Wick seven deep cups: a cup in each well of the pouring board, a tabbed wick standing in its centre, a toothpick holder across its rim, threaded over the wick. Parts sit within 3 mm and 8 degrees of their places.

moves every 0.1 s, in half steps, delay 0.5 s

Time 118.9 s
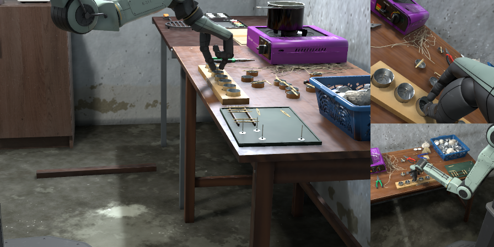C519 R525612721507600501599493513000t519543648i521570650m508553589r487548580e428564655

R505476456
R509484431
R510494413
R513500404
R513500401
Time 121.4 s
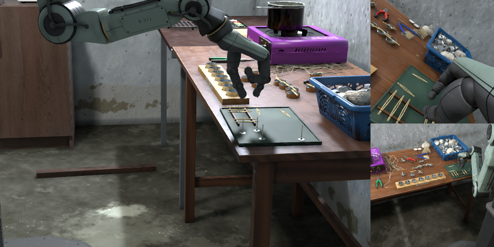C519 R540605618507600502599493511005t519539648i521574650m508553590r487549580e425565632

R502504487
hold
hold
hold
R500512500
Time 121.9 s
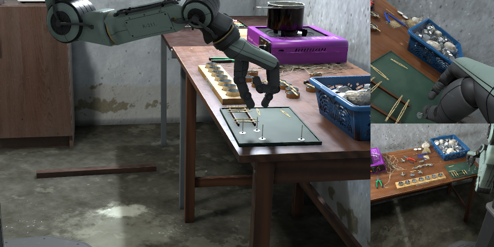C519 R543606599508600501599492510005t519539648i521574650m508553590r487549580e431564626

R500524500
R499526501
R500522500
R500514500
R500508500
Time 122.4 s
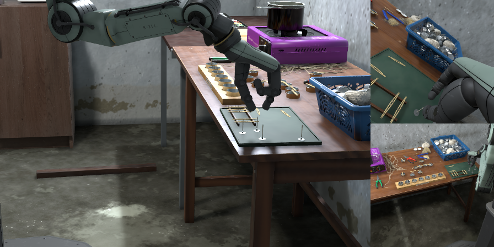C519 R543607597508600501599492510005t519539648i521574650m508553590r487549580e432563625

hold
hold
hold
Rt500504501i500497501
hold
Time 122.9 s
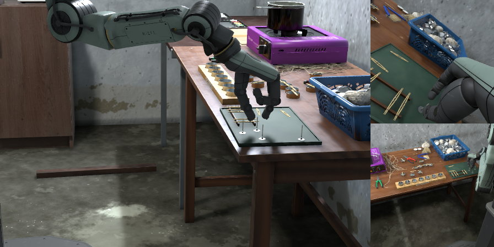C519 R543613597508600501599492510005t519539648i521574650m508553590r487549580e431564626

Rt500504500i500495500
Rt500506500i501493500
Ri501493500
Rt500505500i501493500
Rt500502499
Rm500500499r500500499
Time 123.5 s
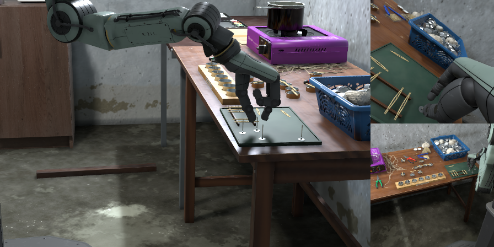C519 R543613597508600501599492510001t519542649i521571651m508553590r487549580e431564626

Rm500500498r500500498
hold
hold
R500496500
R500492500
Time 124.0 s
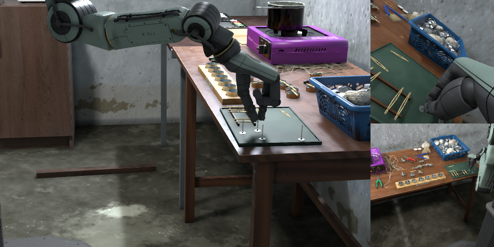C519 R543613597508600501599492510000t519546649i522563651m508553590r487549580e431564626

R500486500
R499480501
R498464507
R497452520
R495458549
R491474580
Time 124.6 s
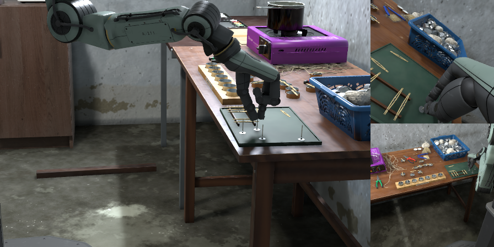C519 R543612597508600501599492510000t519545649i522563651m508553588r487549578e431564626

R488488597
R489496602500498500500
R489500602
R487500602501498501500
R487500602
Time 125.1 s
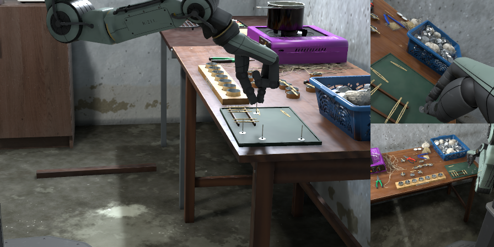C519 R542602602508600501599492510000t519545649i522563651m508553588r487549578e430564627

R489500602
R489500602
R487502602501498501500
R487500602
R488500603
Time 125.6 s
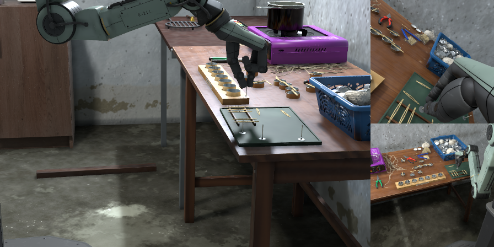C519 R538601630508600500599492511000t519545649i522563651m508553588r487549578e422566635

R489500602501498499500
R488500600
R487500602501498501500
R488500600
R490500596
